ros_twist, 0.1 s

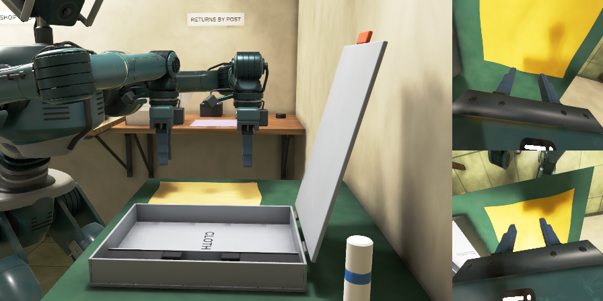R 319 75 95, 0 0 -100, -51 86 0, 48. L 483 166 91, 0 0 -100, -50 87 0, 48. Base. Camera 966 -730 314, -51 84 -20, 86 51 0

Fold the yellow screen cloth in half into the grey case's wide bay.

right_twist: {linear: {x: -0.009, y: -0.004, z: -0.141}, angular: {x: 0.00, y: 0.00, z: -0.08}}
right_gripper: {position: 0.048}
left_twist: {linear: {x: 0.000, y: 0.001, z: -0.131}, angular: {x: 0.00, y: 0.00, z: -0.08}}
left_gripper: {position: 0.048}
cmd_vel: {linear: {x: 0.000, y: 0.000}, angular: {z: 0.00}}
